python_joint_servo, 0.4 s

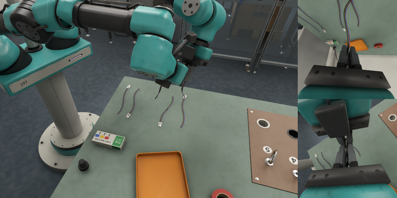R joints -19 73 24 25 77 104, 821 95 1008, -2 71 -70, 100 1 -1, 9. L joints -7 61 42 10 76 -85, 820 133 987, 1 -50 -87, 100 1 0, 9. Camera 1084 -345 1400, -47 54 -70, 76 65 -1
right.servo_j([-0.327, 1.269, 0.425, 0.438, 1.337, 1.815])
right.gripper.move(0.009)
left.servo_j([-0.128, 1.065, 0.725, 0.174, 1.326, -1.479])
left.gripper.move(0.009)

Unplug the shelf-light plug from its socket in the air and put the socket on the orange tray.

right.servo_j([-0.319, 1.255, 0.436, 0.438, 1.344, 1.810])
right.gripper.move(0.000)
left.gripper.move(0.000)
